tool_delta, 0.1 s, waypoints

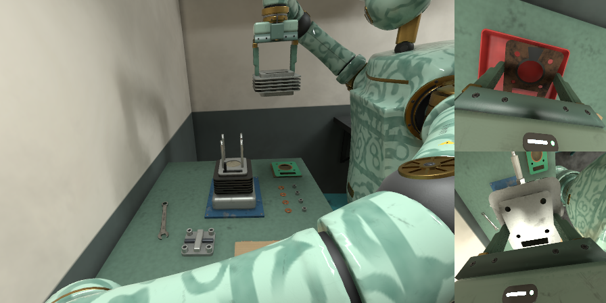R 131 52 708, 1 100 0, 100 -1 -3, 88. L -193 393 112, -34 94 1, 3 0 100, 99. Base. Camera 458, -2 38 92, 100 6 0

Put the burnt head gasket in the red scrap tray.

R543474534500500500490 L490499526500496500496 B500500500
